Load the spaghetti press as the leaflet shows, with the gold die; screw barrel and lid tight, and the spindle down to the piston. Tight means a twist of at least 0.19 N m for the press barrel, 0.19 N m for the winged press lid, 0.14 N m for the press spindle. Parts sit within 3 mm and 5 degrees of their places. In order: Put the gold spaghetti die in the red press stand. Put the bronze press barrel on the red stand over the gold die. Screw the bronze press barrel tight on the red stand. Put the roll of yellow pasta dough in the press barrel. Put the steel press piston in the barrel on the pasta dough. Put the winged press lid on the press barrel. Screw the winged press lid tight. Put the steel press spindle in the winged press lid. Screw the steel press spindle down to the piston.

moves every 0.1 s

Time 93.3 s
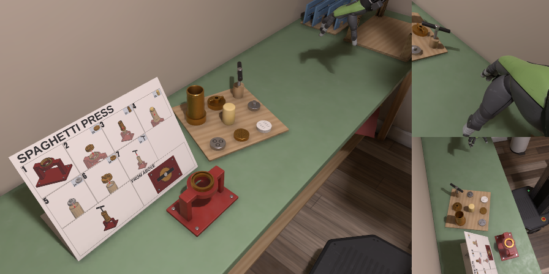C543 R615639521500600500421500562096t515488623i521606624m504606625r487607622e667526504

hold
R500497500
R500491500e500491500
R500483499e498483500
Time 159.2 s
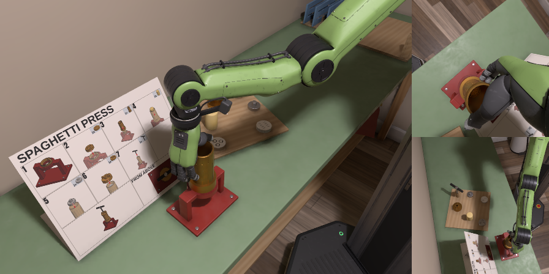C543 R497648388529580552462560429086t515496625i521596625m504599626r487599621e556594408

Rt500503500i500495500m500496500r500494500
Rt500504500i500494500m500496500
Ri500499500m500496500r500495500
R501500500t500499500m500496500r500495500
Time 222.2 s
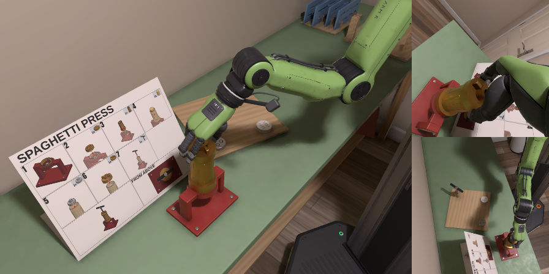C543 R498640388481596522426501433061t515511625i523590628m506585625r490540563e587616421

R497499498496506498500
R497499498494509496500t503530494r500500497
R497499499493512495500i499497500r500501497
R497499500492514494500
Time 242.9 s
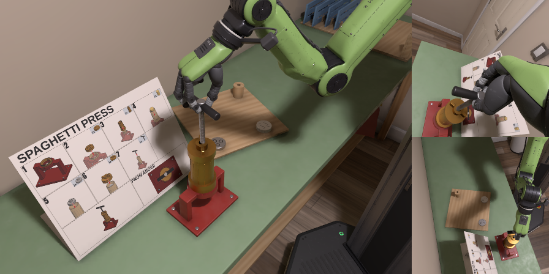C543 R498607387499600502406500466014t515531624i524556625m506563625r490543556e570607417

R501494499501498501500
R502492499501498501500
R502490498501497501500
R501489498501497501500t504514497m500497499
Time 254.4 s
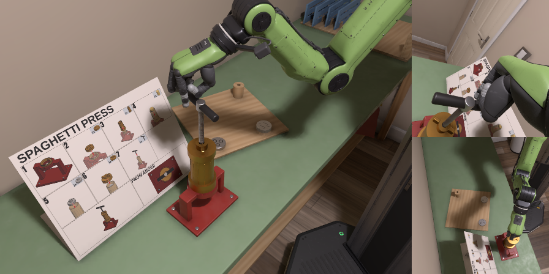C543 R490608391481598495405480476000t521544580i517547624m506544575r490540566e574611424

R513501515
R522501514500502500500
R528501507500500500500
R530501496500496500500
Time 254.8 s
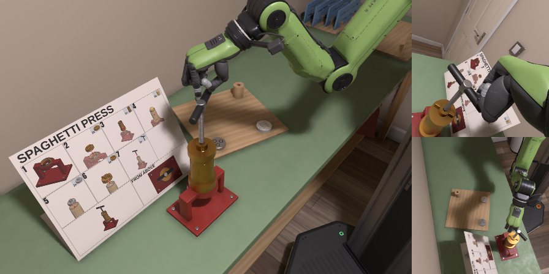C543 R498608396480598495404480478000t521544580i517548624m506544575r490540566e580614429

R524500484500492500500
R515500474500490499500i500501500
R503501470500490499500
R490501471500492500500
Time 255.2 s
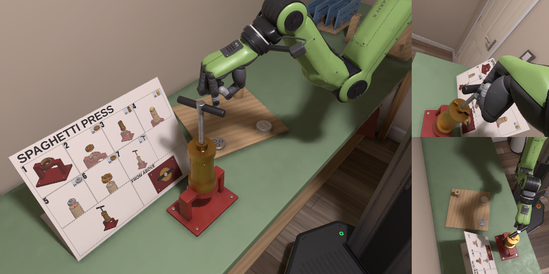C543 R505609387482598493408480466000t521544580i518546624m506544575r490540566e585615420

R480501478500495500500
R473501488500500500500i499503501
R471501500500504500500i499506502
R474501513500507500500i499504501
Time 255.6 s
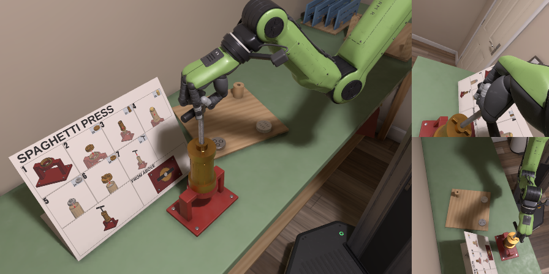C543 R495609382482598493408481465000t521544580i518546624m506544575r490540566e578612416

R482500523500509501500i499504501
R494500529500509501500i499504501
R507501529500508500500
R518501524500506500500i499505502
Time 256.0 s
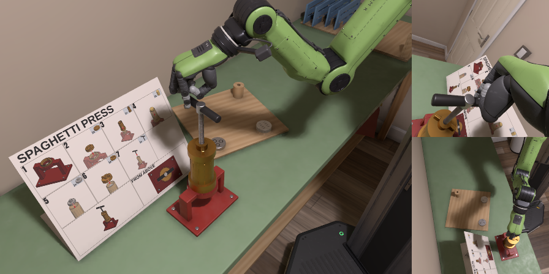C543 R491610392481598495405480477000t521544580i517547624m506544575r490540566e576612425

R525500515i499505502
R529501503500498500500
R527501490500494500500
R521501479500491500500i500498499
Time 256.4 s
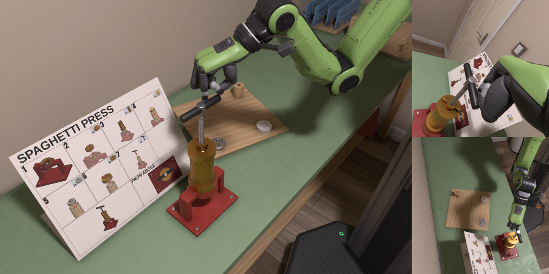C543 R501610395481598495405480477000t521544580i516552626m506544575r490540566e584616428

R510501472500490500500i500498499
R498501470500490499500i500498499
R486501474500493499500i500502500
R476501481500497500500i500503501
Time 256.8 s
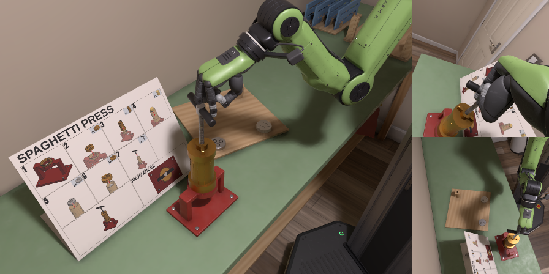C543 R502610383482598493409481463000t521544580i518545624m506544575r490540566e584615418

R471501494500501500500
R471500506500505500500i499503501
R478500518499508500500i499504501
R487500526499510501500
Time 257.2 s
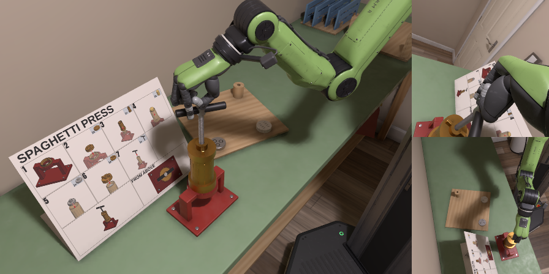C543 R491611384482598494407481469000t521544580i518546624m506544575r490540566e576611419

R499501530500509501500i499504501
R511501528500507500500i499505501
R522501520500504500500
R529501510500500500500i499505501
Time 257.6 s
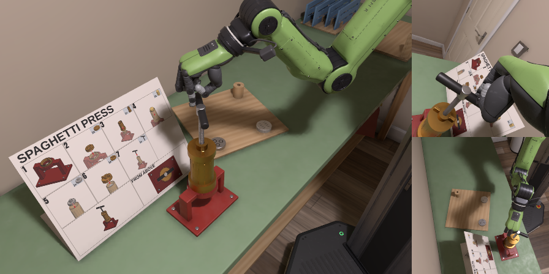C543 R495611395481598495404480479000t521544580i517548624m506544575r490540566e579614428

R529501498501496500500i499505501
R525500485500493500500i499505501
R516501476500491500500
R504501470500490499500
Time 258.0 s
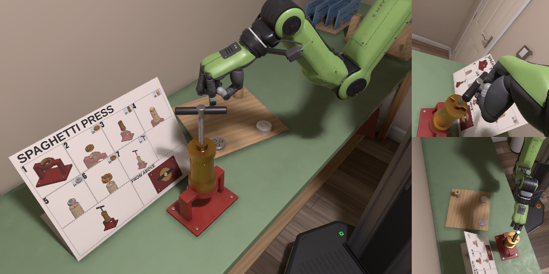C543 R505612391481598494407480470000t521544580i517549625m506544575r490540566e587617425

R492501471500492499500
R481501476500495500500i499505501
R474501487500499500500i499506501
R470500499500503500500
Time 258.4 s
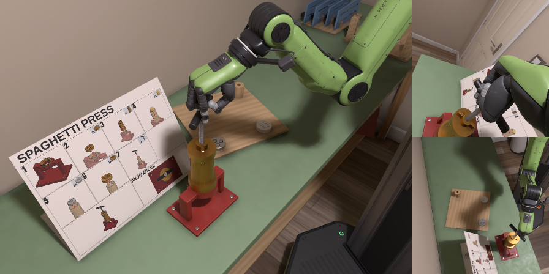C543 R500612381482598493409481463000t521544580i517547624m506544575r490540566e582614417

R473500511500506501500i499507502
R481501522500509501500i499507501
R493501528500509500500
R505500530500509500500
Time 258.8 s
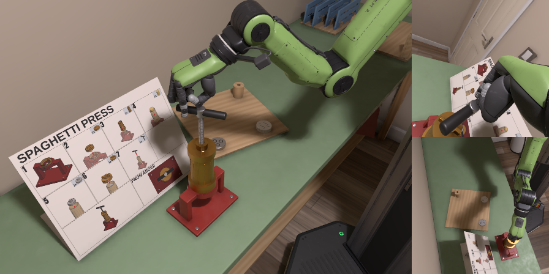C543 R490613389481598495406481473000t521544580i517551625m506544575r490540566e576612423

R517500525500506500500
R525501516
R529501504500498500500
R528501492500495500500
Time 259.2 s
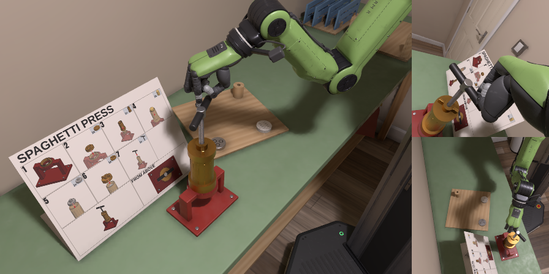C543 R499613396481598495405480477000t521544580i517552626m506544575r490540566e583616429

R522501481500492500500
R512501473500490500500i499502500
R504501475500492500500
R500500486500496500500i499503500
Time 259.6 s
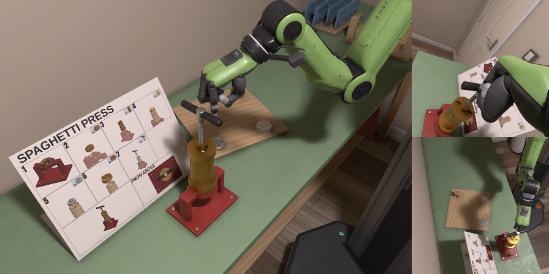C543 R505613387481598493408480466000t521544580i517550625m506544575r490540566e588617421

R500500496i500502500
hold
Ri500501500
hold
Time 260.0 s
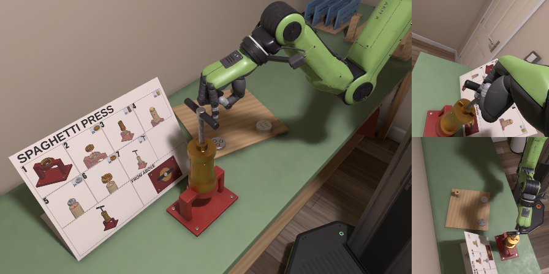C543 R505613386481598493409480465000t521544580i517547624m506544575r490540566e588617421

R499500497i500502501
R491501490500498500500i500502501
R481501484500497500500
R473501488500499500500i499502501
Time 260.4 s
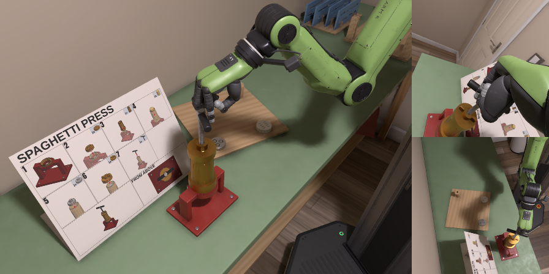C543 R501613383482598492409480463000t521544580i518546624m506544575r490540566e585615418

R470501497500503500500
R473500511500506500500
R480500521500508500500i499503501
R489500519500506501500
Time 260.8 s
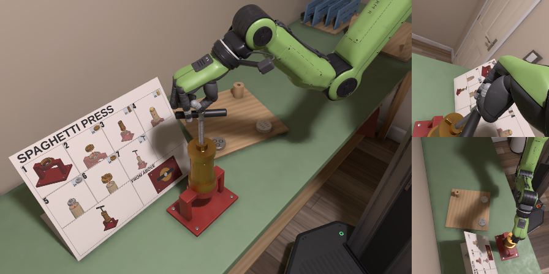C543 R490614386482598494407481470000t521544580i517547624m506544575r490540566e577612421

R496500513500504501500
R500500509500503500500
R502500508500503500500i500499500
R502501508
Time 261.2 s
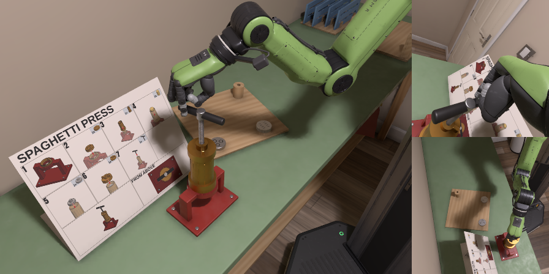C543 R489614390481598495405480475000t521544580i517550625m506544575r490540566e577612424

R503501510500502500500
R504500510500502500500i500498499
R505500509500502500500
R506500508i500497499
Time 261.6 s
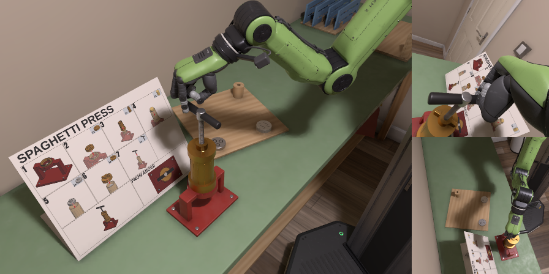C543 R491614393480598495405480478000t521544580i517552626m506544575r490540566e578613427

R507499508501501500500i500497499
R506499506i501495499
hold
R502500503i501492498
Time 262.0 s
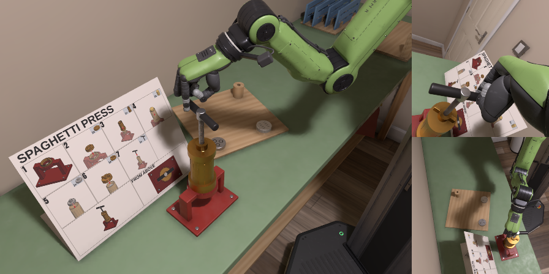C543 R492614394480598496404480478000t521544580i516556627m506544575r490540566e579614428

Ri501491497
Ri501490497
Ri501489497
Ri501488496
Ri502487496
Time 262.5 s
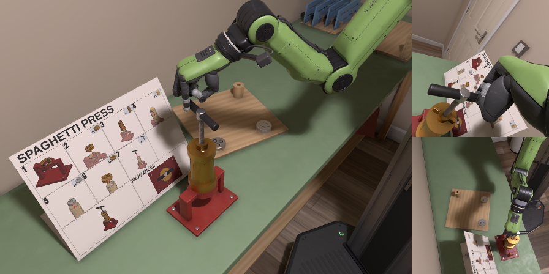C543 R492614394480598496404480478000t521544580i516553626m506544575r490540566e579614428

hold
R501500501500500499500i502486495
R499500498500499499500i502485495
R498500495500498500500i502486495
